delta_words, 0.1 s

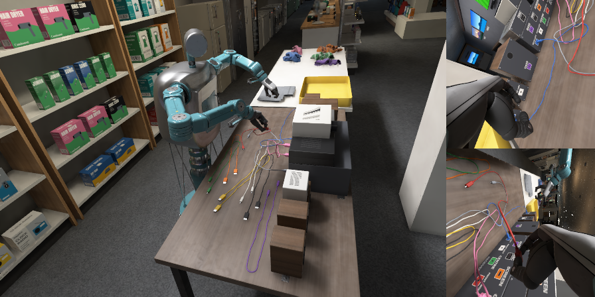R 141 618 1142, 59 78 -21, 33 0 94, 1, tips 19 35 107, 18 57 109, 7 45 63. L 253 665 1659, 20 96 19, -69 0 73, 13, tips 17 -28 106, 17 -67 108, 6 -44 74. Base. Camera 830, -6 52 85, 99 12 0

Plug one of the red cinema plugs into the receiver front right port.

R right 0 tipaway 0 close 1t503527479i507474478m500500500 L right 0 tipaway 0 close 1t500500500i500500500m500500500 B500501500
